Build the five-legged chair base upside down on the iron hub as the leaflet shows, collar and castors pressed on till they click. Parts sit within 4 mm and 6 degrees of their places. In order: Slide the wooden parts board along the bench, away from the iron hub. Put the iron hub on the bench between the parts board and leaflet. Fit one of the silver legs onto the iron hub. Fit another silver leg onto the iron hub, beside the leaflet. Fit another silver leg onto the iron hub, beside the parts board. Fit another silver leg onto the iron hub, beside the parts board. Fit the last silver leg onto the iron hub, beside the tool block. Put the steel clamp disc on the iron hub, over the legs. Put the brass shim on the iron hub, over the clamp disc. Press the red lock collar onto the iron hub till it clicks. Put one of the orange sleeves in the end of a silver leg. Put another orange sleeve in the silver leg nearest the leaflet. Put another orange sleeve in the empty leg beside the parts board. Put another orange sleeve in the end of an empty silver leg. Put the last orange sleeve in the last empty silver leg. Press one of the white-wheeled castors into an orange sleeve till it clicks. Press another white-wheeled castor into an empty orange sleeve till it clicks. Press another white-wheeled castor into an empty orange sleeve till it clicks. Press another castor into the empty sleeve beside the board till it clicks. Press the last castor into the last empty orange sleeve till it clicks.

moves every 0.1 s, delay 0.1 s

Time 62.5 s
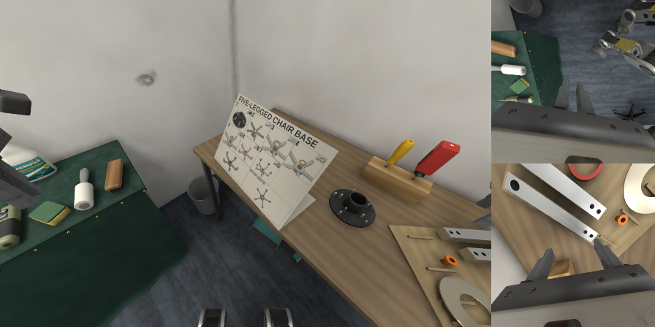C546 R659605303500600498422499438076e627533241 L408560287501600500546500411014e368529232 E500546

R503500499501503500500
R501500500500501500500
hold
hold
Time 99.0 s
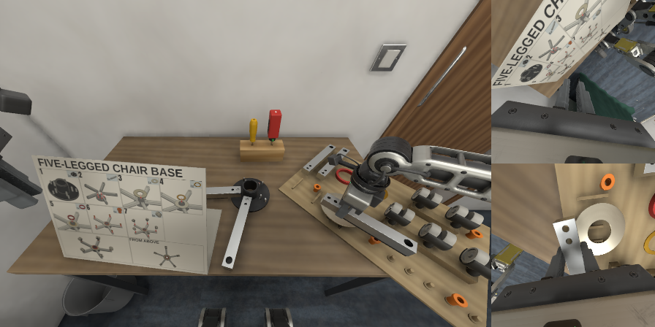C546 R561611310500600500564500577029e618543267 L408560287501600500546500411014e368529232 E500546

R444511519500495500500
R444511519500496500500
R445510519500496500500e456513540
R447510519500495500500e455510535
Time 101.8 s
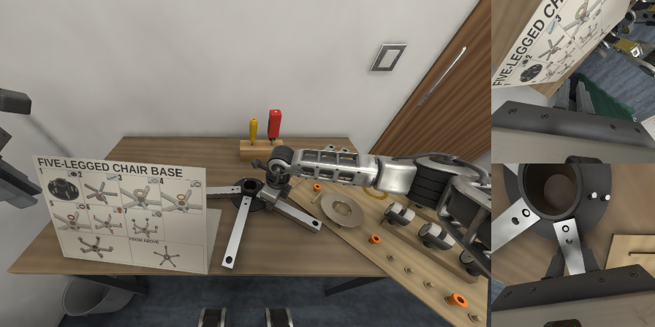C546 R520629325500600501554500584029e584558294 L408559287501600500546500411014e368529232 E500546

hold
hold
R500499500
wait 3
R500500500500500500513
hold
hold
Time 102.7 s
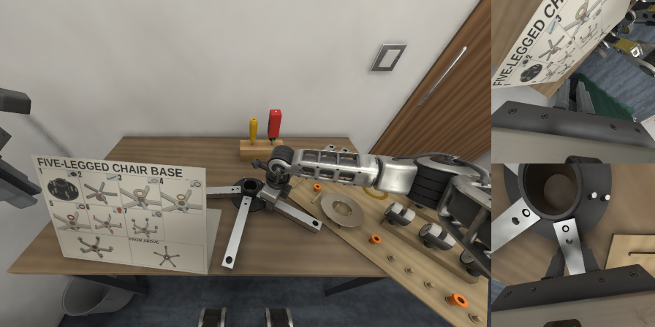C546 R520629325500600501554499584042e584558294 L408559287501600500546500411014e368529232 E500546

hold
R500498500
R500490499500500501500
R503481500500499501500
R512471503500494500500
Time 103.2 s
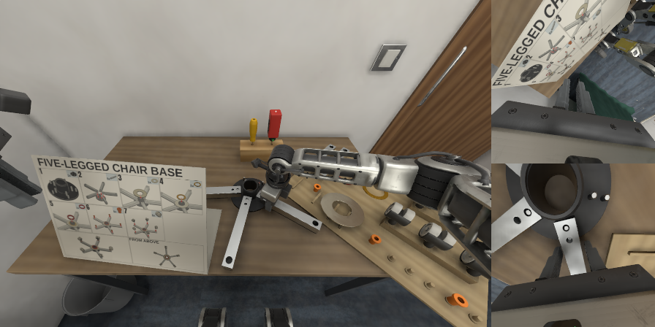C546 R521626325499600501554500584042e586556294 L408559287501600500546500411014e368529232 E500546

R523468506499488500500
R538477511500480500500
R548489514500475500500
R552497517500472500500
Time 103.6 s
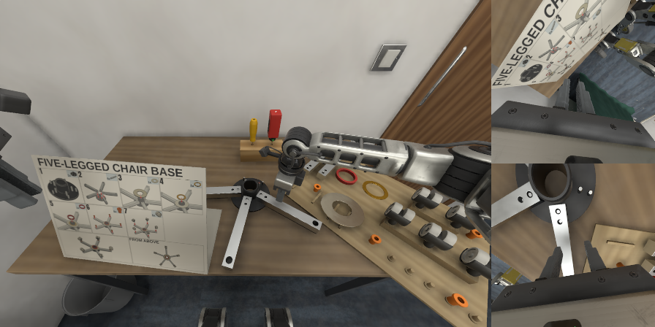C546 R533615328499600501534500594042e596549290 L408559287501600500546500411014e368529232 E500546

R551500521500471500500
R549502525500470499500
R546502529500470499500
R544501532500470500500
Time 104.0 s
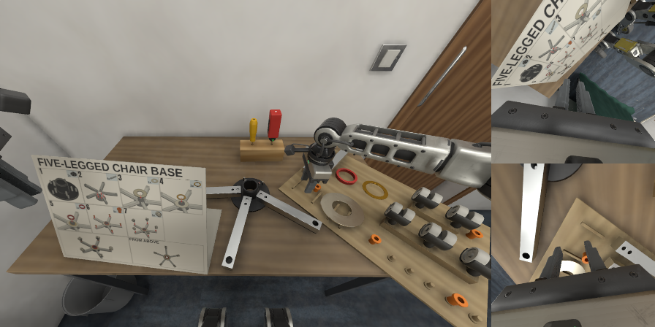C546 R554615338499600500491500600042e603545286 L408559287501600500546500411014e368529232 E500546

R543500535501471500500
R541501537501471500500
R538501536501472500500
R532500532501475499500
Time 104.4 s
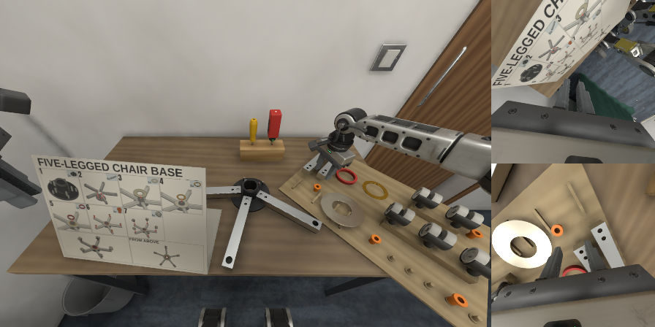C546 R573615353499600500451499587042e600545289 L408559287501600500546500411014e368529232 E500546

R525500526501480499500
R513500515500489500500
hold
hold
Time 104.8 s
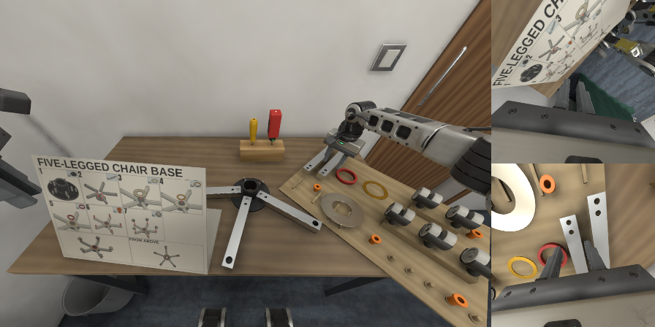C546 R582615362498600499432499574042e595545293 L408559287501600500546500411014e368529232 E500546

R499500500501500499500
hold
R500500500
hold
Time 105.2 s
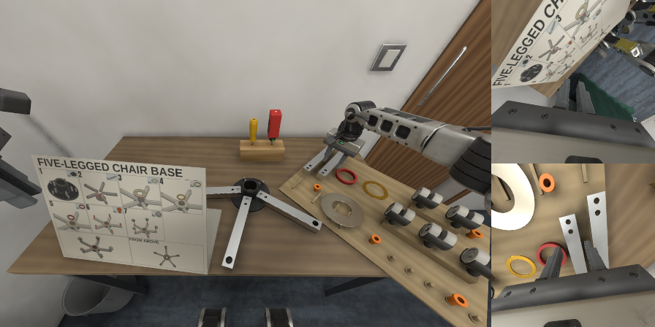C546 R581615362499600500432499574042e595545292 L408559287501600500546500411014e368529232 E500546

hold
R499509501499499500495
R499518501499499499500
R499522501
R500520500
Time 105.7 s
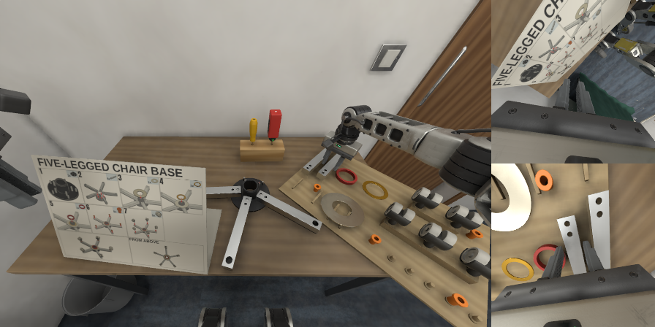C546 R581621362500600499432501573037e592548294 L408559287501600500546500411014e368529232 E500546

R500516500
R500511500
R500506500
hold
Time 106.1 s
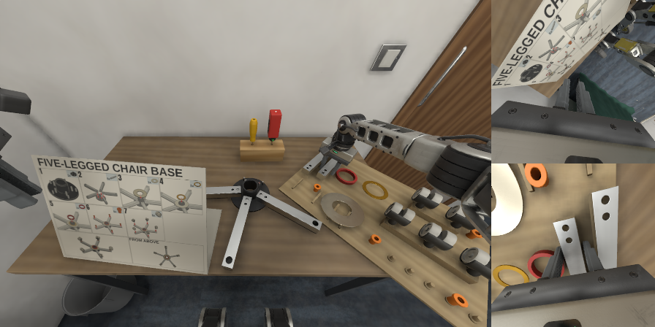C546 R581627362500600499432500573037e590550294 L408559287501600500546500411014e368529232 E500546

hold
hold
R500500500500500500462
hold
hold
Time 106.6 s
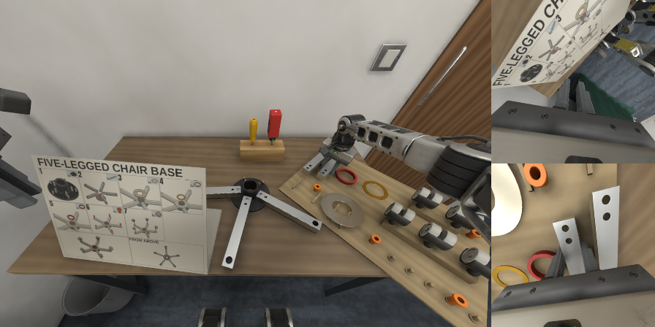C546 R581627362500600500432500573029e590550294 L408559287501600500546500411014e368529232 E500546

hold
R500493500
R500482500
R498467501501500500500
R493456499
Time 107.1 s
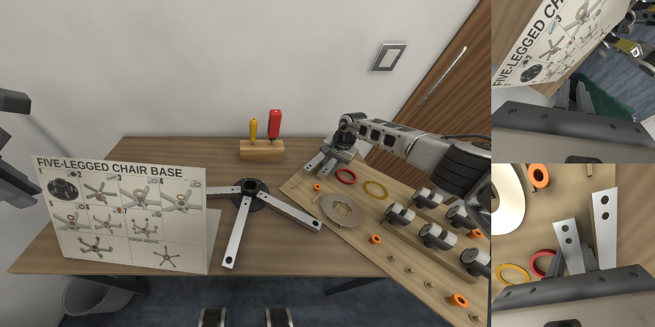C546 R581622362500600499432500573029e593547293 L408559287501600500546500411014e367529232 E500546

R481459497501501500500
R463473494
R450486491500501500500
R445494490500502500500
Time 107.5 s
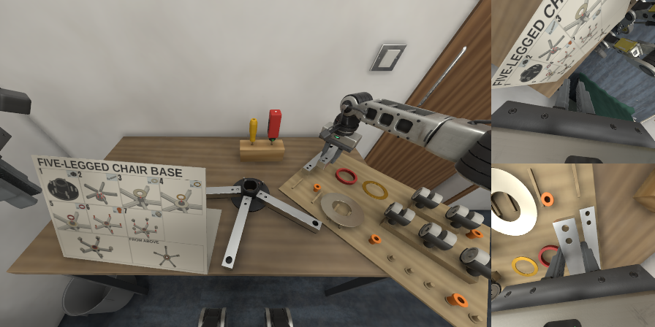C546 R570608360500600500432500574029e594542293 L408559287501600500546500411014e367529232 E500546

R445499491500502500500
R445501491500502500500
R445502490
R445504490501501500500
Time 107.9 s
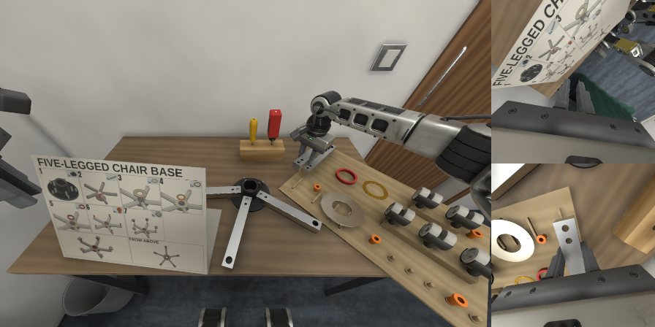C546 R546607356499600500435500576029e586543298 L408559287501600500546500411014e368529232 E500546

R447508490501502500500
R450514491
R460519493500501500500
R475523496
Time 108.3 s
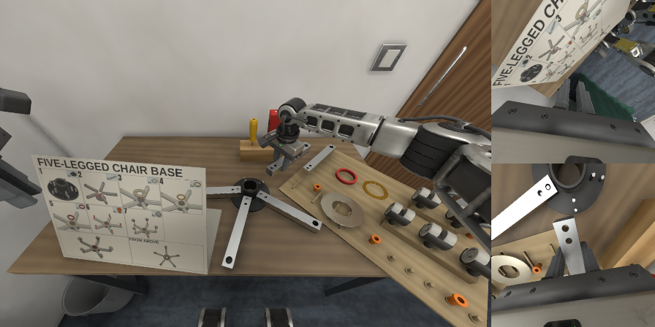C546 R524612352499600500436500577029e574547302 L408559287501600500546500411014e368529232 E500546

R489518498
R497508499
hold
R500499500
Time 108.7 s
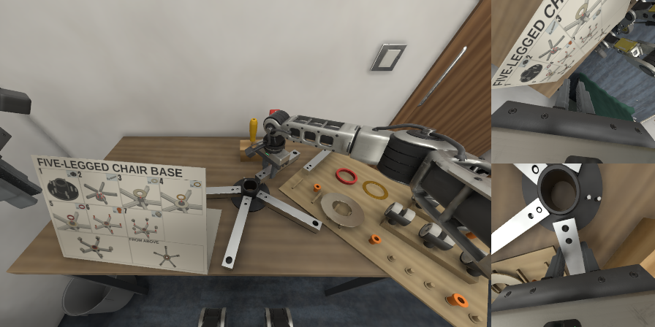C546 R519618351499600500437499577029e571549302 L408559287501600500546500411014e368529232 E500546

R500499500500500499500
hold
hold
R500506501
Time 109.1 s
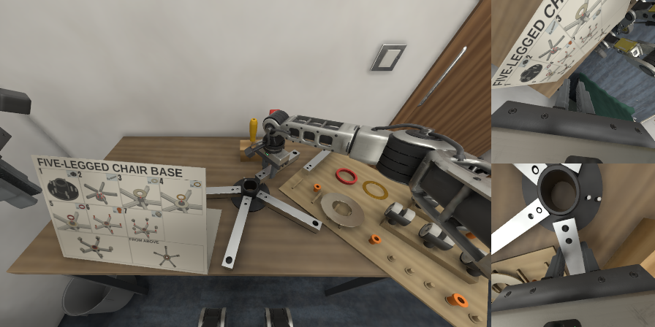C546 R519618351500600500437500577029e571549302 L408559287501600500546500411014e368529232 E500546

R500511501500501500500
R500512500
R500510500
R500511500
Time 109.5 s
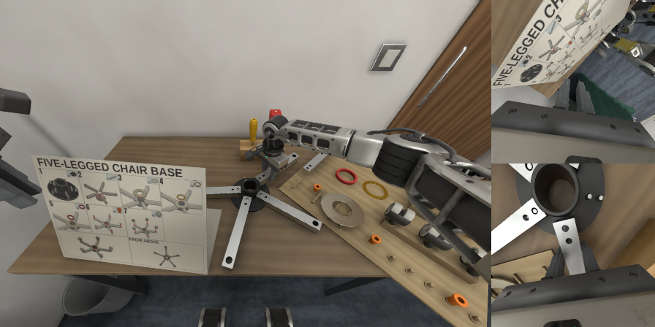C546 R519623351499600500437500578029e569552302 L408559287501600500546500411014e368529232 E500546

R500513500
R500513500
R500511500
R500507500
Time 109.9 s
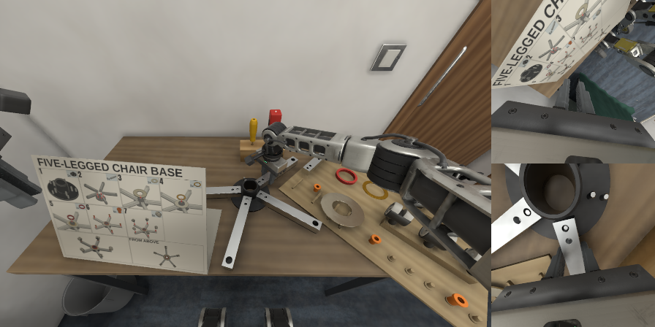C546 R519629351500600500438500578029e568554301 L408559287501600500546500411014e368529232 E500546

hold
hold
R500500500
hold
hold
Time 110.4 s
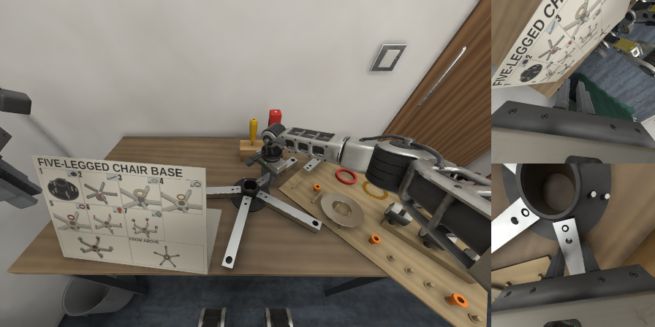C546 R519629351500600500438500578029e568554301 L408559287501600500546500411014e368529232 E500546

hold
R500499500
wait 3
R500499500500500500514
R500500500
hold
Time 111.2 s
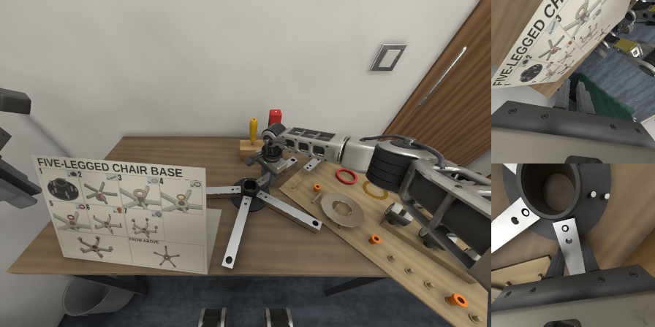C546 R519629351500600500438500578043e568554302 L408559287501600500546500411014e368529232 E500546

R500495500
R501485500
R509475500
R521469499
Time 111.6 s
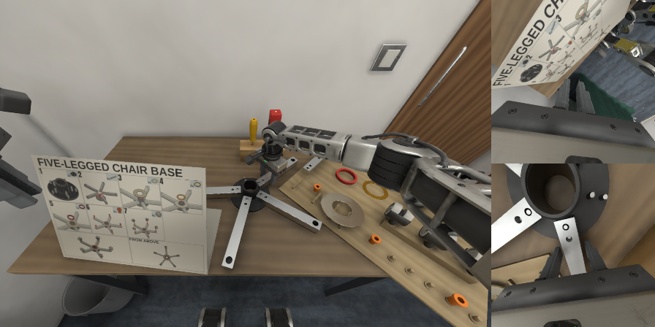C546 R520624351500600500437500578043e571551302 L408559287501600500546500411014e368529232 E500546

R536473497499501501500
R548484495499502500500
R554494495500502500500
R555498495500502500500
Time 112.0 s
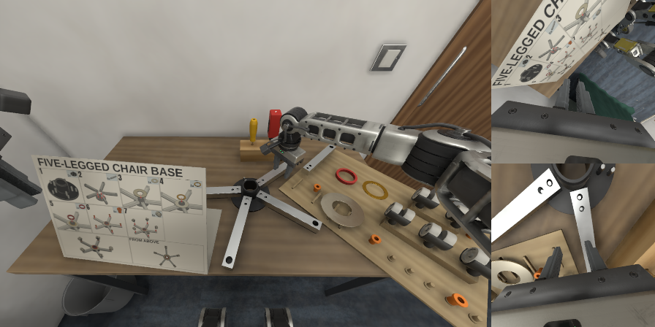C546 R536615350500600500439500579043e587547297 L408559287501600500546500411014e368529232 E500546

R556500495
R556501495500501500500
R556502495500502500500
R556502495
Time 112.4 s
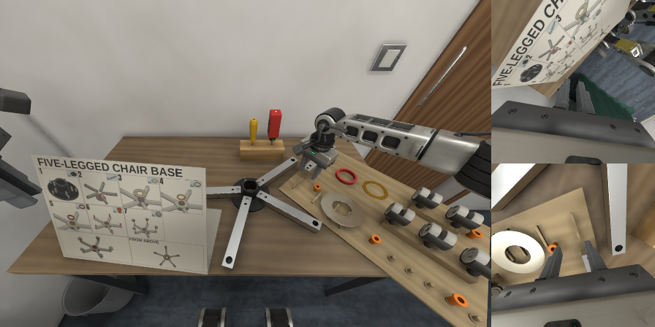C546 R561615348499600500441499580043e601545287 L408559287501600500546500411014e368529232 E500546

R552501496499502500500
R545501496
R534500497
R523500498500501499500
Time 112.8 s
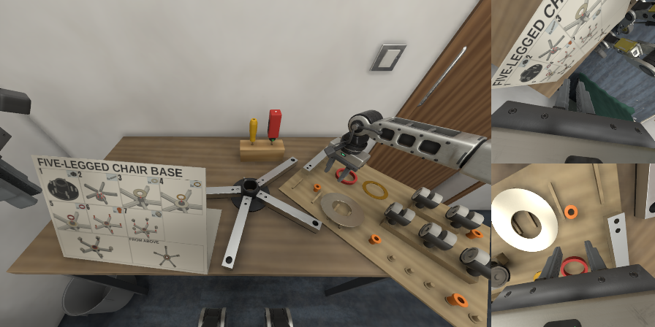C546 R582615346499600499442500582043e609544281 L408559287501600500546500411014e368529232 E500546

R512500499
hold
hold
R500500500
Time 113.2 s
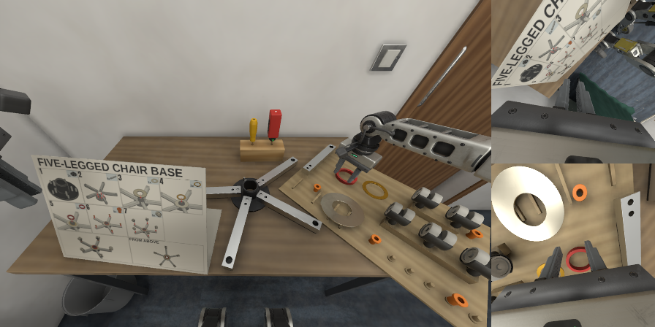C546 R586615346500600499443500582043e609544280 L408559287501600500546500411014e368529232 E500546

B504500506
B514500521
B525501537
R498501503 L499501502 B530501544
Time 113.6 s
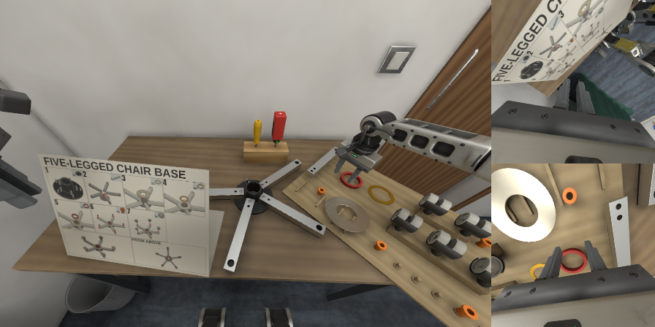C545 R586615346500600500443500582043e609544280 L408559287501600500546500411014e367529233 E500546

B526501538
B515500521
R501499498
R502499498
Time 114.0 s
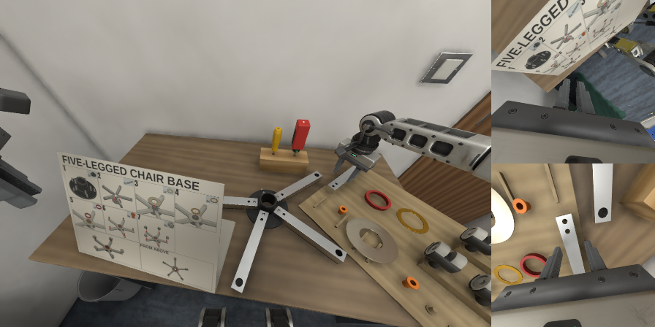C546 R586615346500600499443501582043e609544280 L408559287501600500546500411014e368529232 E500546

hold
hold
hold
hold
R499509499
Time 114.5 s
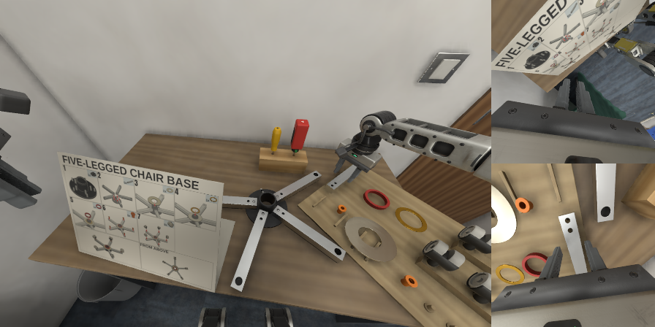C546 R586615346500600499443500582043e609544280 L408559287501600500546500411014e368529232 E500546

R497517499501499500500
R497521500
R499520500
R500516500
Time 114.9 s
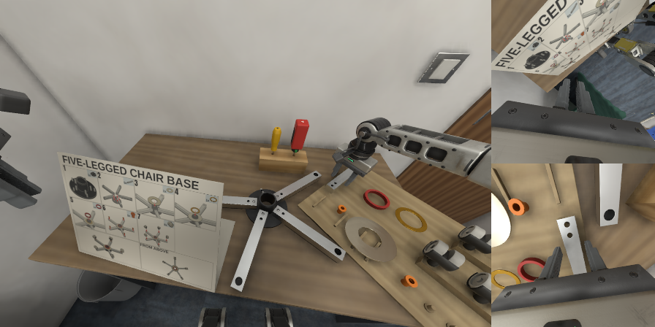C546 R585622346500600500442500582043e608547280 L408559287501600500546500411014e368529232 E500546

R501511500
R500506500
hold
hold
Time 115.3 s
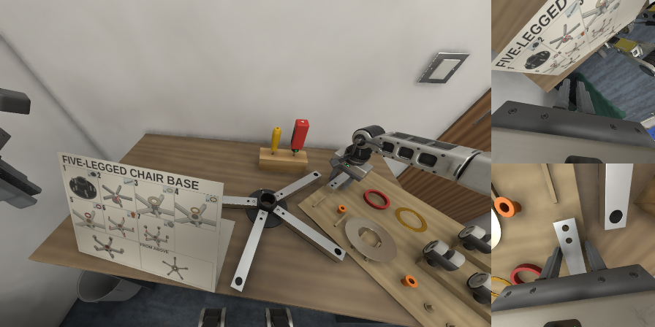C546 R585626345500600500442500582043e607548281 L408559287501600500546500411014e368529232 E500546

hold
R500500500500500500460
R500500500500500500460
R500500500500500500462
hold
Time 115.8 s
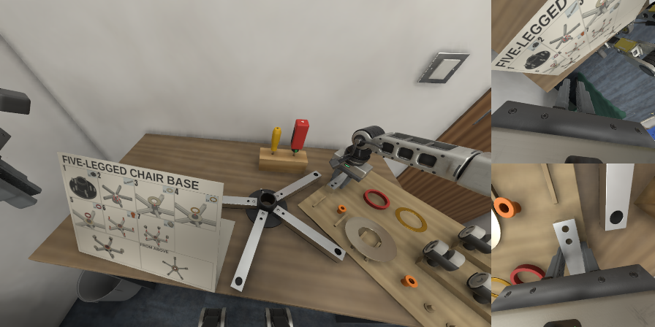C546 R585626345500600500442500582029e607548281 L408559287501600500546500411014e368529232 E500546

R499493499
R498481498499499499500
R492469491500496499500
R483462478500492500500
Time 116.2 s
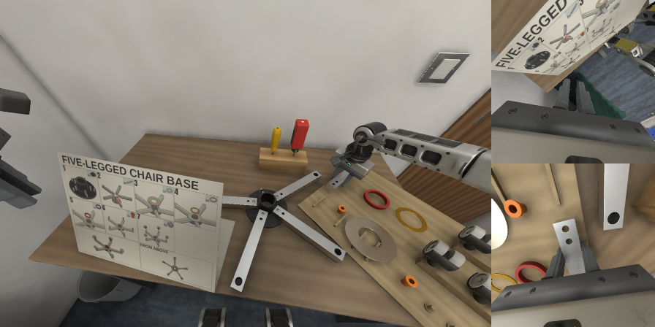C546 R584620343500600500440500580029e609545279 L408559287501600500546500411014e368529232 E500546

R475463467500488500500
R470467462500486500500
R468471460500485500500
R468473459500485500500
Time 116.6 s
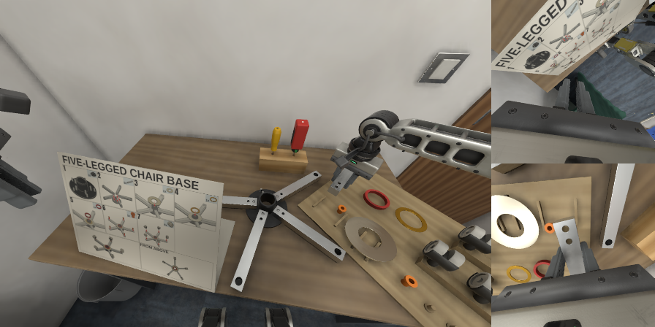C546 R572605328500600500426500567029e616540272 L408559287501600500546500411014e368529232 E500546

R466473460499485500500
R463472463499483500500
R460469470500482500500
R457467480500480500500e486488523
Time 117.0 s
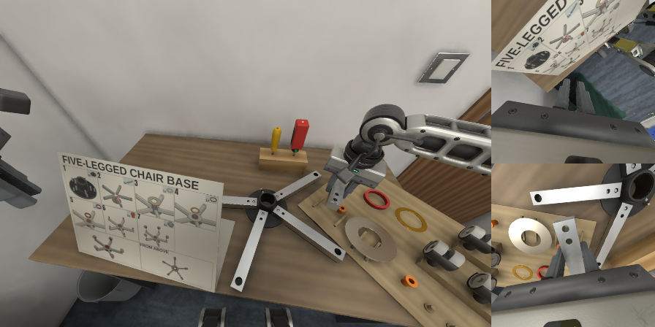C546 R556593313500600500412500547029e616537272 L408559287501600500546500411014e368529232 E500546

R455465493500479500500e477488533
R454465506500479500500e470489538
R456467519500481500500e464488539
R459469529500482500500e461486536 Le500501500
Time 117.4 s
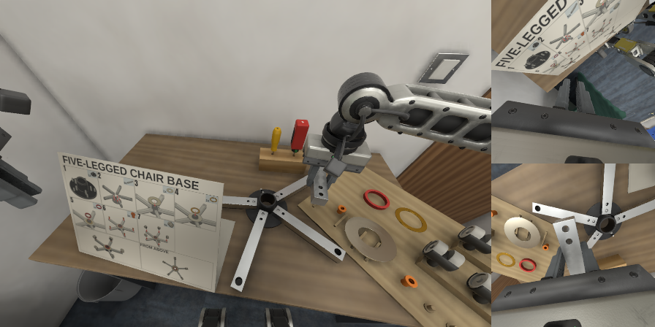C546 R538579314501600499402501519029e604532287 L408560287501600500546500411014e368529232 E500546

R462472536501483500500
R465474540501484501500
R467485541501485501500
R467503541501486500500
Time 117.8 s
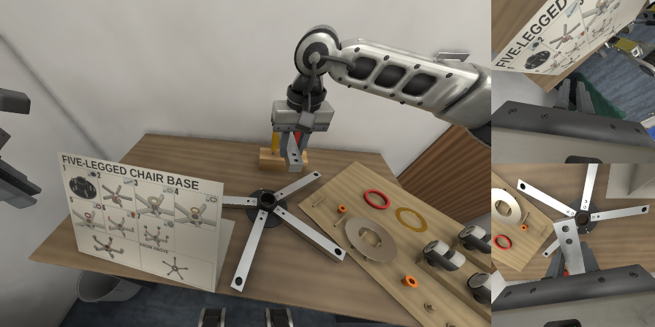C546 R522569330500600499400500494029e586527300 L408559287501600500546500411014e368529232 E500546

R472524535501488500500
R479542527502491500500
R487553518502494500500
R492557511501496500500
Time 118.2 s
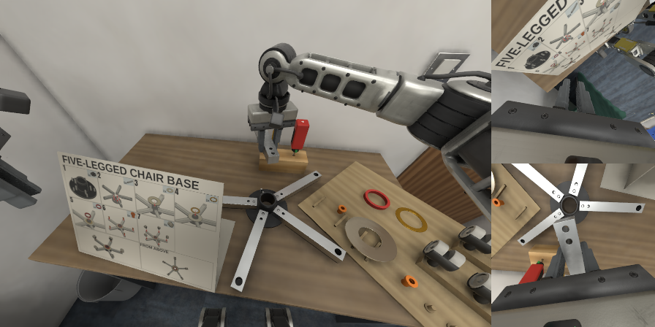C546 R512584342501600499402500480029e573533304 L408559287501600500546500411014e368529232 E500546

R495558508501497501500
R497559505
R499557502501499500500
R500551501
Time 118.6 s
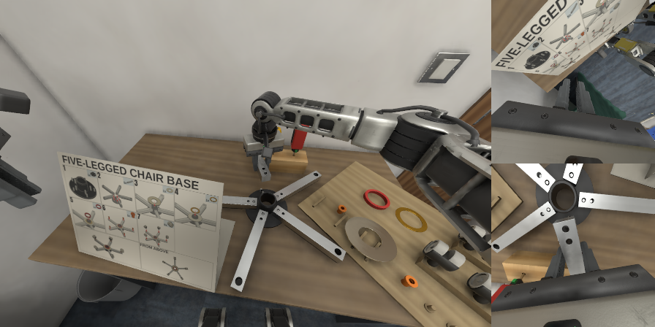C546 R510609344500600499403500476029e569545304 L408559287501600500546500411014e368529232 E500546

R501536501
R501516500
hold
hold
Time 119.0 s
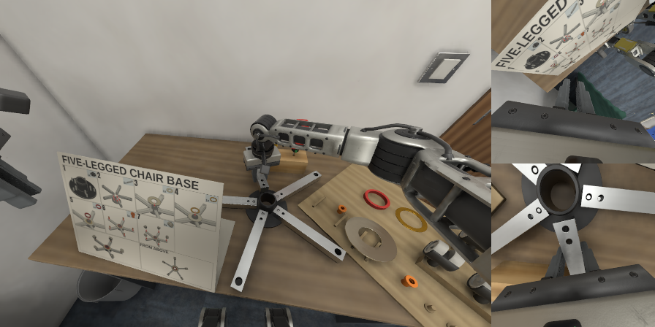C546 R510619345500600499403500476029e567550303 L408559287501600500546500411014e368529232 E500546

hold
R500500500501500500500
hold
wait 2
R501505501
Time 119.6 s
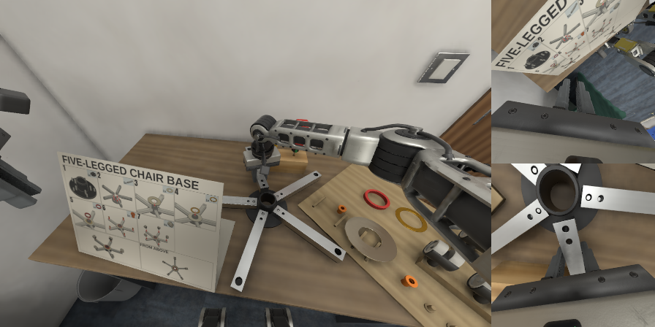C546 R510619345501600500403500476029e567550303 L408559287501600500546500411014e368529232 E500546

R501510501501500501500
R500511500
R500509500
R499510500
